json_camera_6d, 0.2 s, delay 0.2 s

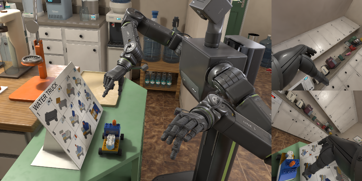R -94 15 941, -24 95 22, -55 5 -83, 60, tips 12 -10 103, 13 89 104, 6 37 62, -8 34 55, -18 33 50. L 77 125 520, -55 75 -38, 26 59 77, 81, tips 13 10 103, 18 -89 104, 3 -90 105, -11 -90 102, -24 -88 86. Base. Camera 690, 4 -88 -47
{"right": {"position": [-0.094, 0.015, 0.941], "rotation": [0.797, 0.320, -0.511, -0.553, 0.049, -0.832], "gripper": 0.060, "thumb": [0.012, -0.010, 0.103], "index": [0.013, 0.089, 0.104], "middle": [0.006, 0.037, 0.062], "ring": [-0.008, 0.034, 0.055], "little": [-0.018, 0.033, 0.050]}, "left": {"position": [0.077, 0.125, 0.520], "rotation": [-0.796, -0.317, 0.516, 0.265, 0.585, 0.767], "gripper": 0.081, "thumb": [0.013, 0.010, 0.103], "index": [0.018, -0.089, 0.104], "middle": [0.003, -0.090, 0.105], "ring": [-0.011, -0.090, 0.102], "little": [-0.024, -0.088, 0.086]}, "base": [0.000, 0.000, 0.000]}

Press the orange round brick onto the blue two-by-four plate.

{"right": {"position": [-0.114, -0.034, 0.964], "rotation": [0.690, 0.368, -0.624, -0.547, -0.300, -0.782], "gripper": 0.061, "thumb": [0.012, -0.010, 0.104], "index": [0.013, 0.089, 0.104], "middle": [0.006, 0.037, 0.062], "ring": [-0.008, 0.034, 0.054], "little": [-0.018, 0.033, 0.049]}, "left": {"position": [0.077, 0.125, 0.520], "rotation": [-0.796, -0.316, 0.516, 0.265, 0.585, 0.766], "gripper": 0.081, "thumb": [0.013, 0.010, 0.103], "index": [0.018, -0.089, 0.104], "middle": [0.003, -0.089, 0.105], "ring": [-0.011, -0.090, 0.102], "little": [-0.024, -0.088, 0.086]}, "base": [0.000, 0.000, 0.000]}
